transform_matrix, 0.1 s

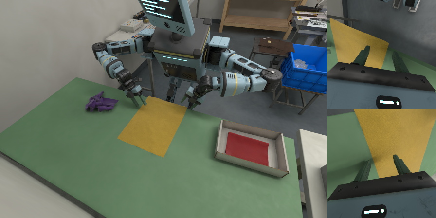R 468 -122 40, 10 46 -88, -2 89 46, 64. L 359 159 40, 0 -45 -89, -2 89 -45, 64. Base. Camera 1038 339 751, -60 -31 -73, -41 91 -5
right matrix: -0.995 -0.023 0.099 0.468 0.025 0.888 0.459 -0.122 -0.098 0.459 -0.883 0.040; gripper: 0.064
left matrix: -1.000 -0.023 -0.001 0.359 -0.020 0.893 -0.449 0.159 0.011 -0.449 -0.894 0.040; gripper: 0.064
base: 0.000 0.000 0.000

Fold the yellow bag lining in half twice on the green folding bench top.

right matrix: -0.998 -0.016 0.053 0.412 0.016 0.828 0.560 -0.132 -0.053 0.560 -0.827 0.040
left matrix: -1.000 -0.013 -0.002 0.351 -0.010 0.833 -0.554 0.167 0.009 -0.554 -0.833 0.042
